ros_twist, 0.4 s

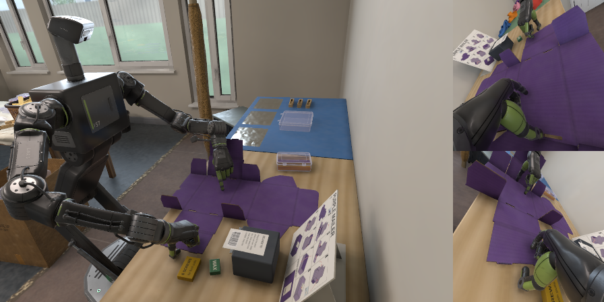R 538 -274 -1, 4 10 -99, 41 91 11, 26, tips 17 18 106, 16 75 107, 6 44 74, -10 40 66, -22 39 60. L 531 76 16, 1 -1 -100, -46 89 -1, 58, tips 15 4 124, 15 -94 126, 6 -44 66, -10 -40 59, -21 -40 53. Base. Camera 904 -820 658, -31 83 -46, 95 31 -8

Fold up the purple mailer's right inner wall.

right_twist: {linear: {x: -0.001, y: 0.018, z: 0.000}, angular: {x: 0.00, y: 0.00, z: 0.00}}
right_gripper: {position: 0.026}
right_thumb: {thumb_x: -0.002, thumb_y: 0.000, thumb_z: -0.001}
right_index: {index_x: 0.000, index_y: 0.000, index_z: 0.000}
right_middle: {middle_x: 0.000, middle_y: 0.000, middle_z: 0.000}
right_ring: {ring_x: 0.000, ring_y: 0.000, ring_z: 0.000}
right_little: {little_x: 0.000, little_y: 0.000, little_z: 0.000}
left_twist: {linear: {x: 0.000, y: 0.000, z: 0.000}, angular: {x: 0.00, y: 0.00, z: 0.00}}
left_gripper: {position: 0.043}
left_thumb: {thumb_x: -0.001, thumb_y: 0.007, thumb_z: 0.000}
left_index: {index_x: 0.000, index_y: -0.006, index_z: 0.001}
left_middle: {middle_x: 0.000, middle_y: 0.001, middle_z: 0.009}
left_ring: {ring_x: 0.000, ring_y: -0.002, ring_z: 0.006}
left_little: {little_x: -0.002, little_y: 0.001, little_z: 0.008}
cmd_vel: {linear: {x: 0.000, y: 0.000}, angular: {z: 0.000}}
